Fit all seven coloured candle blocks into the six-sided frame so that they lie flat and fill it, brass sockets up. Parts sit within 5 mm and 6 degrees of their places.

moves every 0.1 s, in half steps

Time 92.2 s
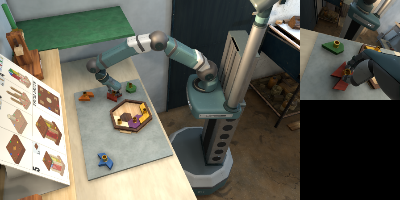C546 R445749507482596522595523479019t515529624i524563625m506563625e509662507

R500480500t500494500i500507500m500507499
R500464500502504502500i500506500
R500464500506514508500t500498500
R502476498512528514500i500501500
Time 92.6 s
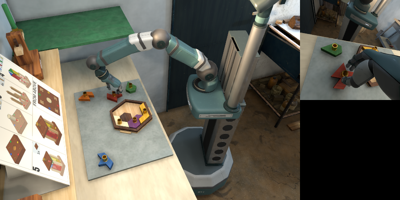C546 R445743507480595525593527473030t515524624i524569625m506569625e511659507

R502488496515540518500
R502494496515546522500
R500498498513550524500
R500498498513552524500
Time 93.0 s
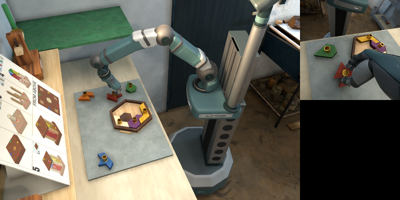C546 R445742506477587543573545449030t515524624i524570625m506569625e516654506

R500498498509554522500
R500498498507554522500
R498498500505554522500
R498498502503556522500
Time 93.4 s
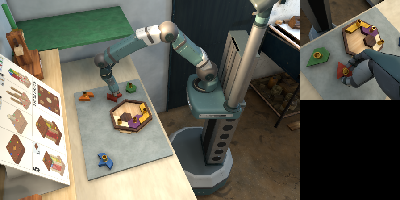C546 R445741506483581555541557429030t515524624i524570625m506569625e520650506

R498500502501564526500
R498500500499570528500
R498498500495568526500
R498500502493562524500
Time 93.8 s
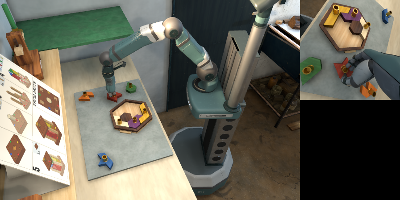C546 R445741507496580559493559420030t515524624i524570625m506569625e525646508

R498500502491558522500
R498500502489558522500
R498500502487562522500
R498500504481568525500
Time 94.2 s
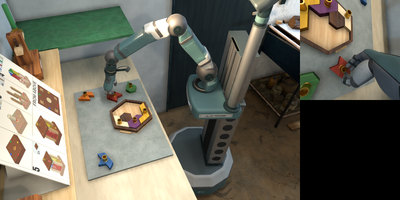C546 R445741507507585552450548428030t515524624i524570625m506569625e530642509

R500502504475580529500
R500502506467590533500
R500502508459594535500
R502502510455590535500
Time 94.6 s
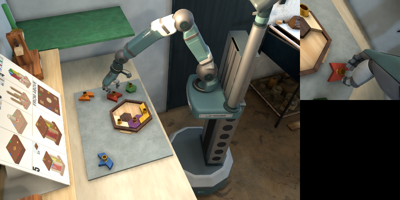C546 R445742507510597522407517467030t515524624i524570625m506569625e537638512

R504502508459574531500
R504500508465556523500
R502500504480532513500
R502500502492512506500
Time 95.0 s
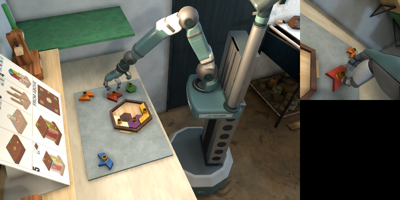C546 R445743508500600500400500498030t515524624i524570625m506569625e543635513

hold
hold
R498520498
R498538496
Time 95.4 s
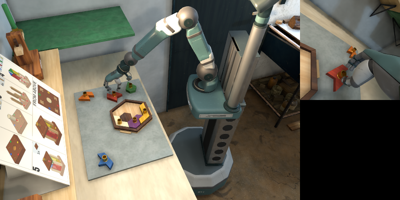C546 R445745507500600500400500499030t515524624i524570625m506569625e542635513

R498544496500498498500
R498536498
R500520498
hold
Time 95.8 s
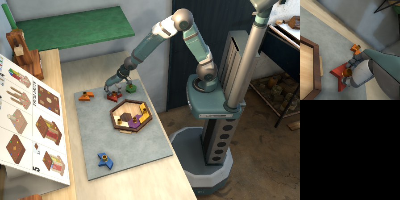C546 R445751507500600500400500498030t515524624i524570625m506569625e537638513

hold
hold
Rt500505500i500495500m501496501
hold
Rt500505500i500494500m500496500
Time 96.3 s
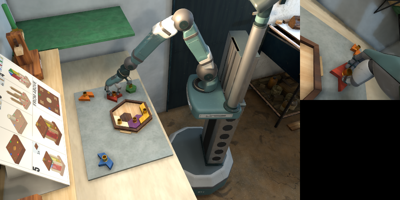C546 R445751507500600500400500498022t515528624i524565626m507566626e537638513

Rt500504500i500494500m500494500
Rt500504500i500494500m500494500
Rt500501500i500494500
Rt500504499i499498499m500499499
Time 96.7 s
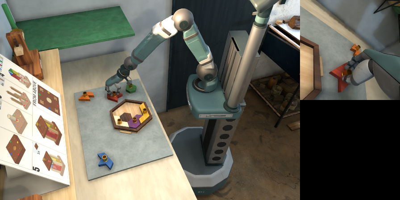C546 R445751507500600500400500498017t515529625i524560626m507562626e537638513

Rt501510497i499497498m499498498
R500502500t502515495i499496498m499496497
Rt501512497i499496499
R500488502t501509498i499495499
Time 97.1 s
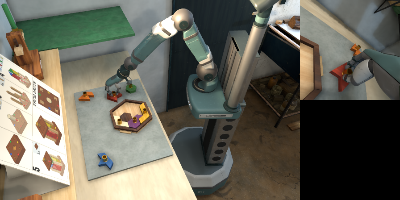C546 R445751507500600500400500498015t515532624i524561626m506563625e537638513

R500470502t501508498
R504454498
R510450494m500496499
R525460483500496502500t501510497i499494498m500495498
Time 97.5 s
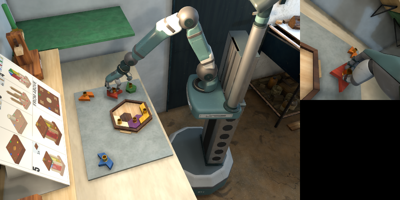C546 R446742506500600500400500498016t515531624i524561626m506563625e543635513

R545478467500492500500t501511497m500494498
R569490452500488500500t501512497i499493498
R588494440500484500500
R596494433500482500500
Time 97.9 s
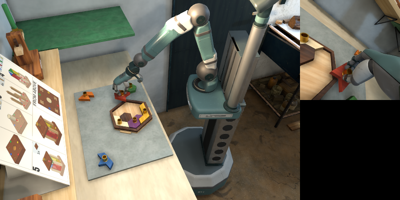C546 R461740496499600500401499488015t515531624i524561626m506562625e554631511

R594494431500480498500
R582494440500482498500
R565496452500486498500
R543498467498490498500
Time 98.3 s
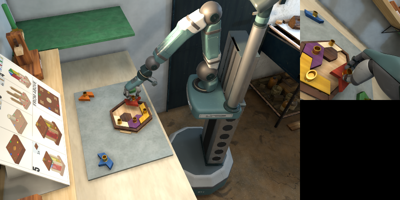C546 R477739486500600500403500476015t515531624i524561626m506562625e567628511

hold
R504500492
hold
hold
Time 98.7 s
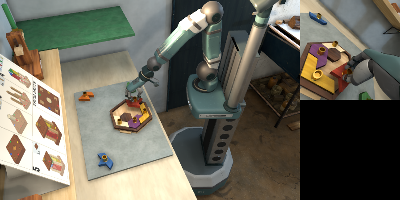C546 R478739484500600500403500476015t515531624i524561626m506562625e569628512

hold
R500504498500500498500
R500510496498502496500
R500514498
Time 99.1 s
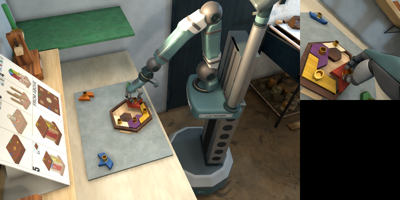C546 R478741484502600499403502476015t515531624i524561626m506562625e568628511

R500518500
R500520500
R500520500
R500520500
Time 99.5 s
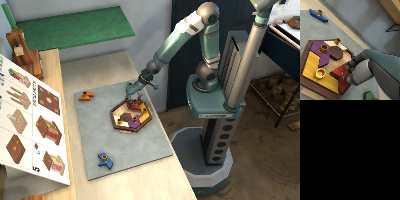C546 R478745484502600499403502476015t515531624i524561626m506562625e564629510

R502520502
R504520504500502500500
R504516504
R504510504498502500500
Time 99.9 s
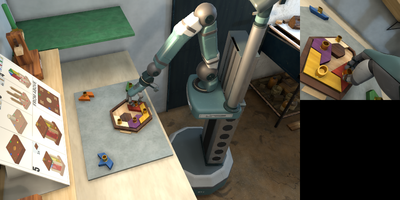C546 R479749484502600499403502477015t515531624i524561626m506562625e561629510

hold
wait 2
R500502500t500506498i499497499m500497499
R500504500t500501500i500500501m500499500
Rt500498500i500502500m500502500
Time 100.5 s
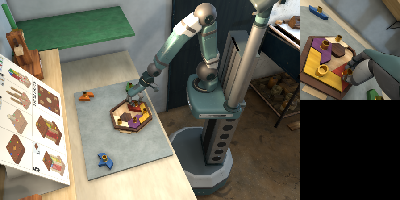C546 R479749484502600498402501478016t515531624i524561626m506562625e561629510

R500500500t500496500i500504500m500505500
R500482500500500500500t500493500i500509499m500508500
R500464502
R498460512500502498500t500497500i500505500m500503500
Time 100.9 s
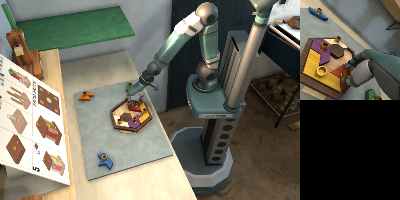C546 R479746485502600498402501478029t515525624i524568625m506570625e564629510

R491470526502506496500
R483484548502512490500i499500500m500499500
R478496567502518486500
R471500589503524482500
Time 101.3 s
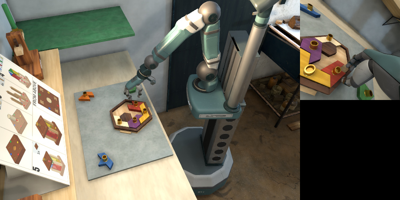C546 R476742493508600500401508486031t515524624i524570625m506570625e565629512

R465502607503528480500
R463502617503528478500
R465502617503526478500
R471502603501522482500
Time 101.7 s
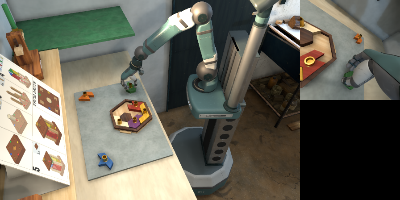C546 R470742514523597498403523505031t515524624i523570625m506569625e556630514

R478502583500518486500
R487502552500510492500
R495500524
hold
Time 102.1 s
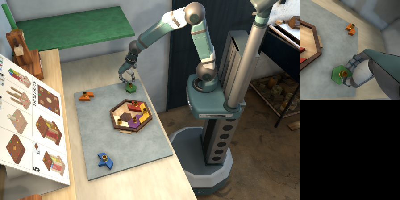C546 R467742525529596496405529513031t515524624i523570625m506569625e551632517

hold
hold
hold
R500518502
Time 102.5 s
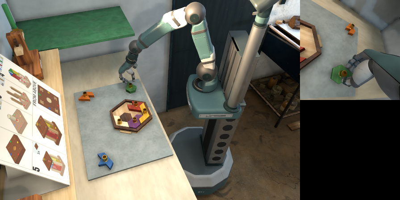C546 R467742525529596496405529513031t515524624i523570625m506569625e551632517

R502534504500502500500
R500542504
R500534502
R500520502
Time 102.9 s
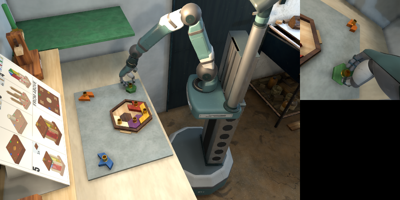C546 R467750526529596496405529514031t515524624i523570625m506569625e546634518

hold
R502502500
hold
R500500500t501505500i500495500m500495500
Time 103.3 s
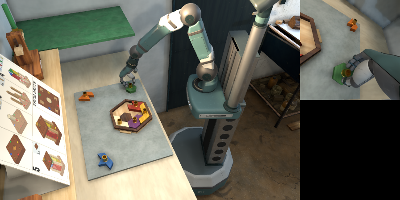C546 R467750526529596496405529514030t515524624i523570625m506569625e546634518

hold
Rt500505500i500495500m500495500
Rt500505500i500495500m500495500
Ri500495500m500495500
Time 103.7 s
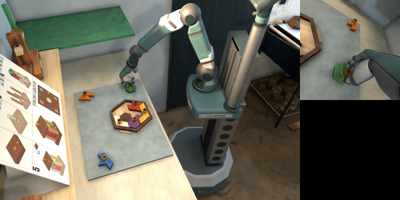C546 R467750526529596496405529514020t515529625i524564626m506563626e546634518

Rt500499500i500499500m500495500
Rt500504499i500498499m500499499
Rt501510497i499496498m500498498
R500498500t501512497m500498498
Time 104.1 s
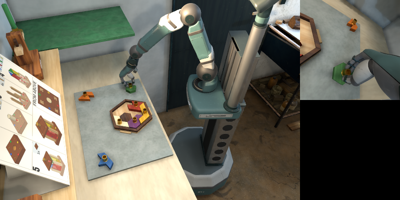C546 R467750526529596496405529514018t515529624i524563625m506562625e546634518

R500486500498506500500
R500476498494514498500i500495499m500496499
R500476498488532492500m500495498
R498484498482550487500i499494498
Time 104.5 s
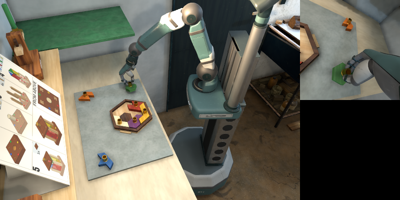C546 R467746525531594485410534527016t515531624i524563626m506562625e547633518

R498490498480562485500t501510497i498493498m500495498
R498494498480568485500t501511497m500494498
R500496498482568485500t502512497i499492498
R502498496484568484500
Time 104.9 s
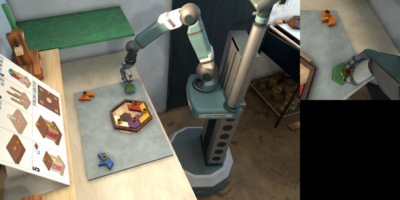C546 R467745524527587459435548559016t515531624i524563625m506562625e545634519

R502500496487572482500
R502502494489576482500
R502502492491580480500
R504502490495580478500
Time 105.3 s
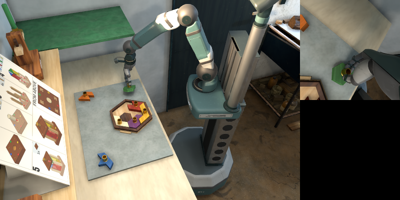C546 R467745522510580441482559578016t515531624i524563626m506562625e543635519

R504502490497580476500
R502500490501578478500
R502502490505568480500
R502504490504554484500
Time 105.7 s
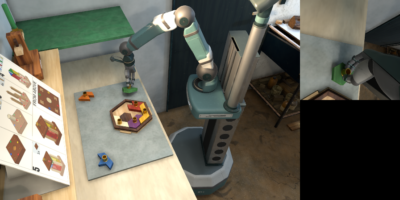C546 R467746519491581441531558575016t515531624i524563626m506562625e539637518

R502514494504536488500
R500522498502518494500
R500518500500506498500
hold
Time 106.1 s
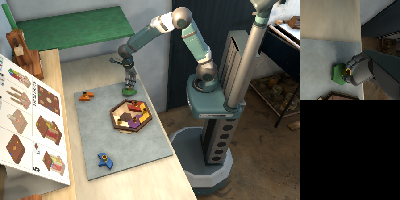C546 R467749519487582444543555571016t515531624i524562625m506561625e536638518

hold
hold
R500504500t501506498i499497499m500498499
R500506500500500500500t500501500i500501500m500501500
Rt500498500i500503500m500502500
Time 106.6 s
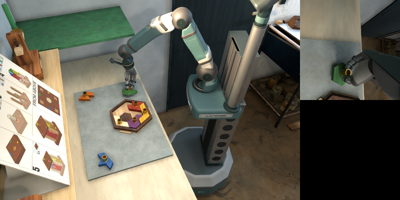C546 R466749519487582444543555571018t515529625i524562625m506561625e536638518

R500500500t500497500i500505500m500505500
R502482500t500495500i500506500m500508500
R500464500500498500500t501495499
R500460500498490504500t501497500
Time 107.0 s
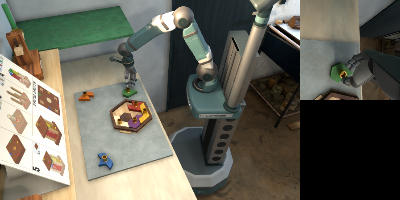C546 R467745519488582444542556572030t515524624i524569625m506569625e538637518

R498468500498478510500t501500500
R498484500497462518500t500501500
R498494498499446524500
R500500498501434528500
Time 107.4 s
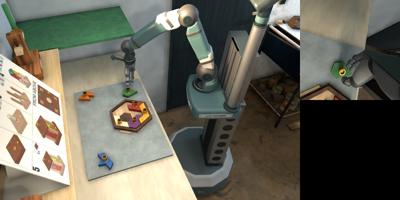C546 R466742518495580440511560579030t515524624i524569625m506570625e543635518

R498500496505430530500
R498498496507436528500
R498500496509440524500
R498500496513438524500
